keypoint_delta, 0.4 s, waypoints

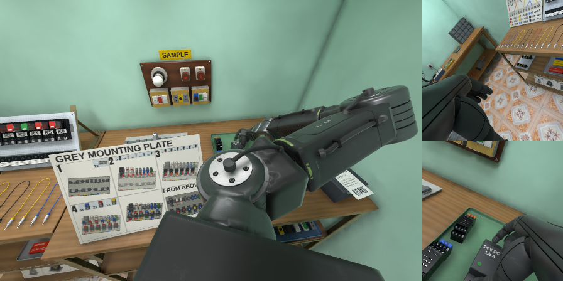R 120 530 541, -36 93 -3, -9 0 100, 38, tips 12 4 104, 12 74 105, 6 36 62, -9 34 55, -18 33 50. L -507 241 -214, 0 100 0, 97 0 -26, 81, tips 13 10 103, 18 -89 104, 3 -90 105, -11 -90 102, -24 -88 86. Base. Head -75 43. Camera 1403, 0 68 73, 100 0 0

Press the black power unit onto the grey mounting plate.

R499511500500500504501500495t500500500i500500500m500501499r500500500l500500500 L500500500 B500500500
